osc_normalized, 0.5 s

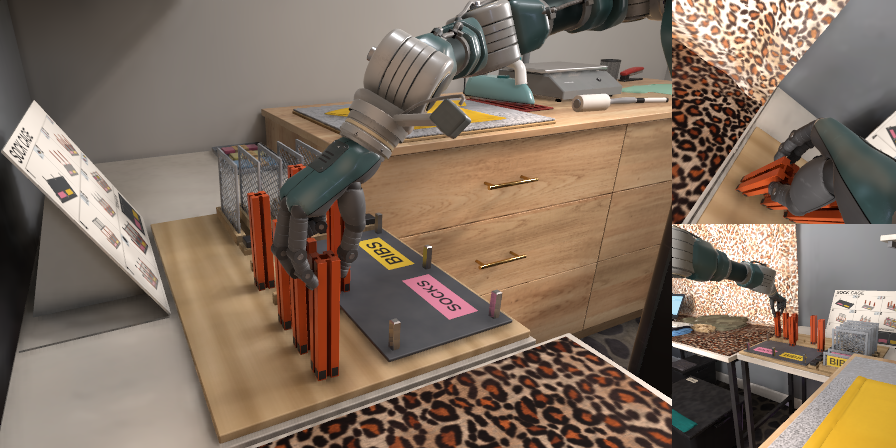R 777 -29 151, 0 0 -100, 99 -12 0, 21, tips 15 28 124, 23 64 125, 6 63 125, -10 40 59, -21 40 54. Base. Camera 1011 380 401, -48 -79 -39, -85 52 -1

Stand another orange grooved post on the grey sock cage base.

[-0.253, 0.022, 0.359, 0.000, 0.000, 0.000, 0.89, 0.005, 0.003, -0.007, 0.000, 0.000, 0.000, 0.000, 0.000, 0.000, -0.006, 0.010, -0.012, -0.003, 0.008, -0.019, 0.000, 0.000, 0.000]
